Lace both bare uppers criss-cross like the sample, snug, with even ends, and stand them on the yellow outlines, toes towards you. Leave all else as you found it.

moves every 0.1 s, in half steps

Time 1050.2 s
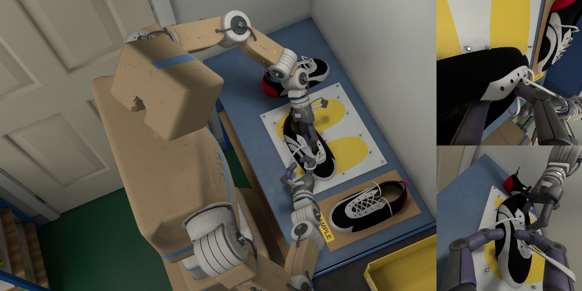C565 R513897413495538592575440529016t500484630i500516631e502843300 L525902428522572434537431437000t500506647i500496647e467812481

R490496489492504502500
R489496491492504502500
R489496491493504503500
R489496491495506504500
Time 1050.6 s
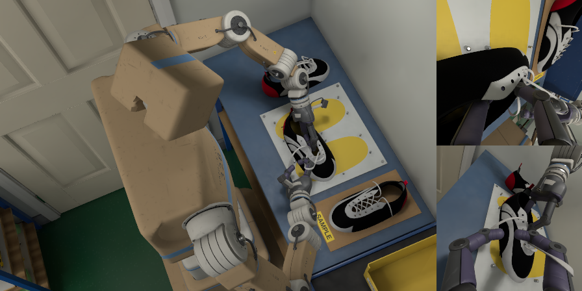C565 R511897411497543590577443530016t500484630i500516631e502843297 L525902428522572434537431437000t500506647i500496647e467812481

R490494489497506505500
R490494489499506506500
R492496490497506505500
R490496489497506505500
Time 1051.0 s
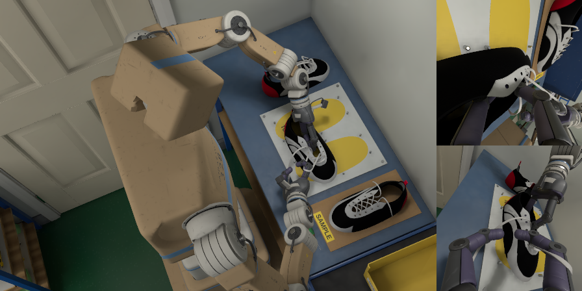C565 R510896409499545589580447528016t500484630i500516631e500843295 L525902428522572434537431437000t500506647i500496647e467812481

R500498500501500498500 L497496501
R502498504i500500499
hold
L498498499
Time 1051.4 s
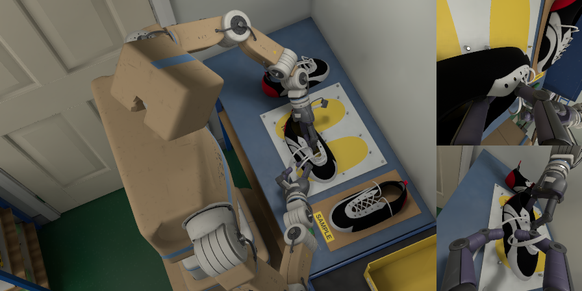C565 R510897409499545589580446528016t500484630i500516630e500843295 L525902428522572434537431437000t500506647i500496647e467812481

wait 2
Lt500481490i500526484
Li500527484
hold
R502498497499504502500 Lt500480489i500528483
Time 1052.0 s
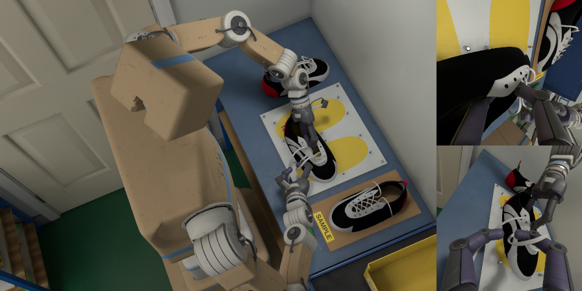C565 R510897409499545589580446528016t500484630i500516630e500843295 L525902428522572434537431437000t500506647i500496647e467812481

R506500494499508506500
R507502493498508508500 Lt500479489i500529482
R505502491499510509500
R505500491499510509500 Lt500479488i500530481
